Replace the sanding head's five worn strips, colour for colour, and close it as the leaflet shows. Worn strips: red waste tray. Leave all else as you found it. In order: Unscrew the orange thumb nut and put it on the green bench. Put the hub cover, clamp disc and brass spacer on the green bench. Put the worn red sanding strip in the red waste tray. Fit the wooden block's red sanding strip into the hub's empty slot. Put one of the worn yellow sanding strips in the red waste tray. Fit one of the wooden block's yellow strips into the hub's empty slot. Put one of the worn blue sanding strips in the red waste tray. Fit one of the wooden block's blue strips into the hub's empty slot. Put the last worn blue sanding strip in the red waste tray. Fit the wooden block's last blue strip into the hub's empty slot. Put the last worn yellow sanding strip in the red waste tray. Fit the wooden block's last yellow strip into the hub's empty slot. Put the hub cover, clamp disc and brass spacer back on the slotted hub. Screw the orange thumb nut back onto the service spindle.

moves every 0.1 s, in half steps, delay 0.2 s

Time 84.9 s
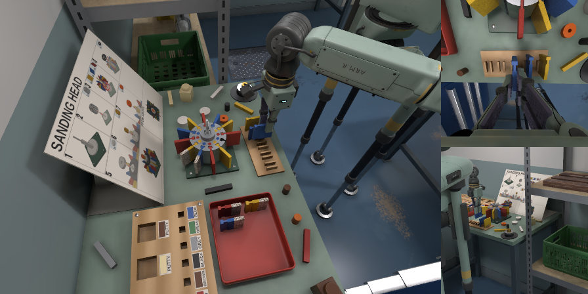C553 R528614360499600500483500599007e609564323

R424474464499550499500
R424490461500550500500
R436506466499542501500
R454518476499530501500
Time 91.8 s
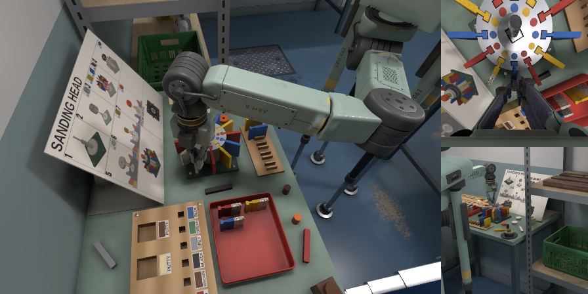C553 R483625338500600500595500468007e571578326

R500446500
R500436500
R500438500
R504452496500492500500
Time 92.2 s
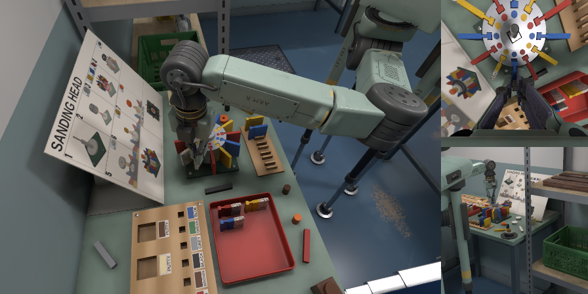C553 R483616338500600500595500468007e571573328

R512470490500480500500
R525484477500460500500
R540492464500440500500
R554498455500422500500
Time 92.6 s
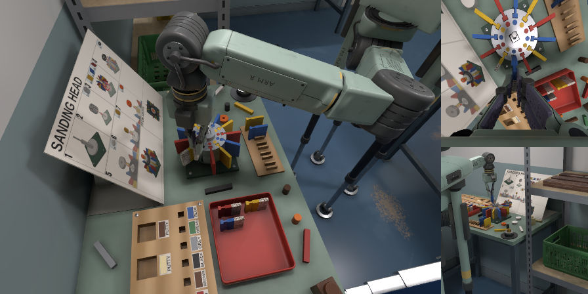C553 R485607336500600500598500478007e573569328

R562504446500408500500
R568508440500398500500
R568512440501396499500
R571512440501394499500
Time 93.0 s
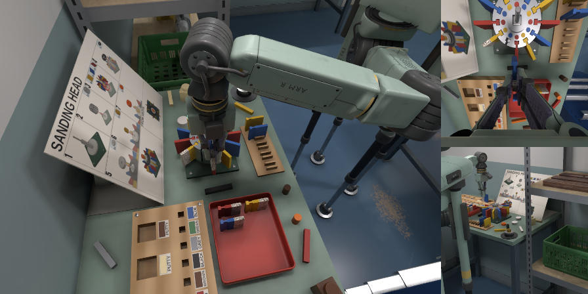C553 R496607326500600500593500536007e586567324

R569514439500394500500
R568514440500396500500
R564516445500402500500
R557520452500414497500
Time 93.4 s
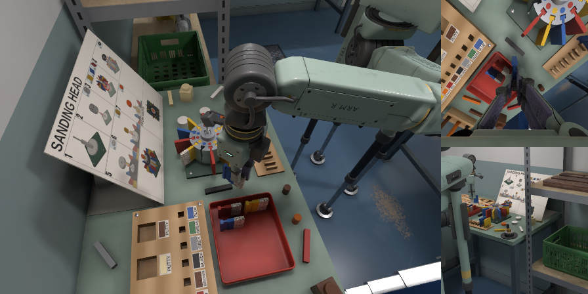C553 R511610314499600500542500591007e601565323

R546522461500432497500
R529520475500456500500
R515522487500476500500
R504516496
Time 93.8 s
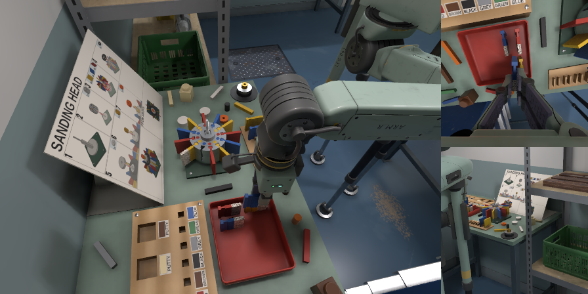C553 R522614304501600500487500599007e610565323

hold
R500502500
hold
hold
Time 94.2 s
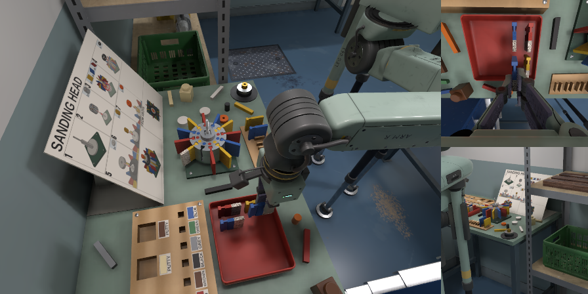C553 R523617303500600500481500598007e610566323

R500510500
R500520500
R503540500
R503552500
R503550500
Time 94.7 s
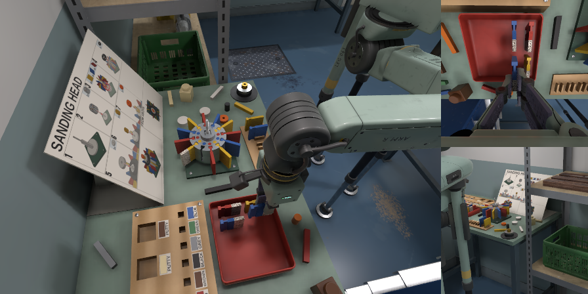C553 R523620303500600500481500598007e611568322

R501540501499500501500
R501528501
R500518500
hold
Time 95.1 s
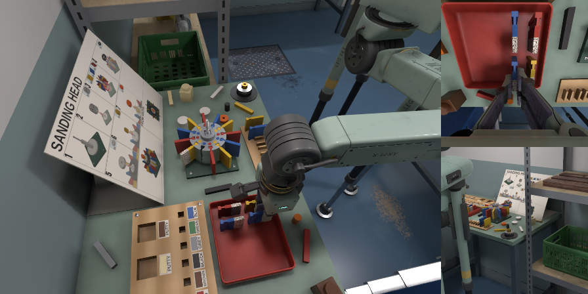C553 R524629304500600500481500598007e612572321

R500504500500500500515
hold
hold
hold
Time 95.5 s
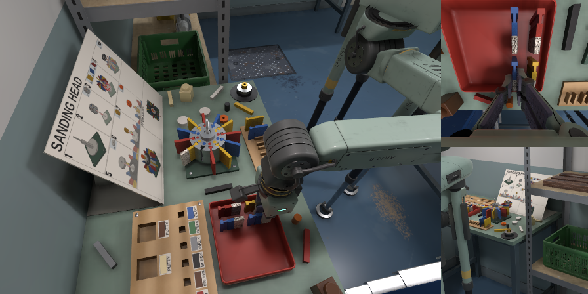C553 R524631304500600500481500598011e612572321

R500496500
R500484500
R500472500
R500462506
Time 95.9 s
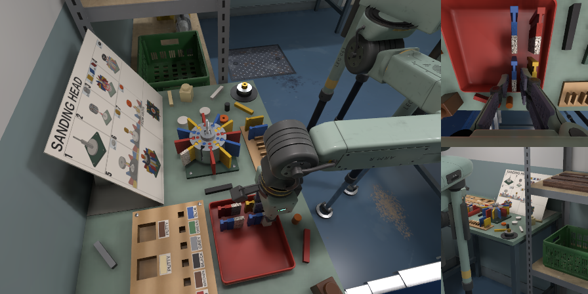C553 R524631304500600500481500598022e612572321

R500460517
R504466545
R507476576
R507482600501498499500
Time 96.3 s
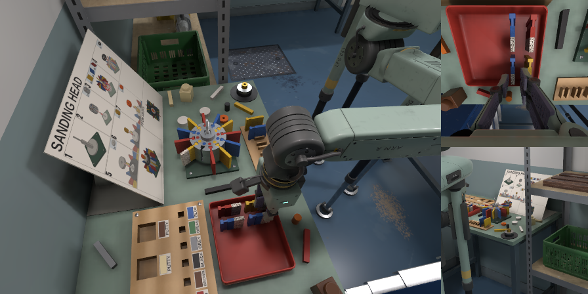C553 R524623306500600500481500598022e613568322

R507486612
R508490616
R510492614
R510492617501498501500e494492503
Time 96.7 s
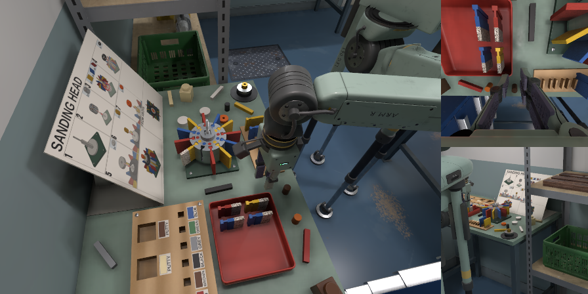C553 R525620327500600499480501598022e615563324

R507494614e480518492
R508498613e472516492
R507500609e466500498
R505506596501498499500
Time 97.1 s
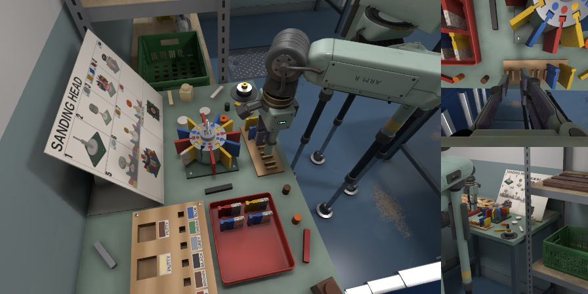C553 R527618351499600499479501598022e613563324

R505512579e463502498
R504520548e471526489
R500522520e483536486
R499514504e494522492
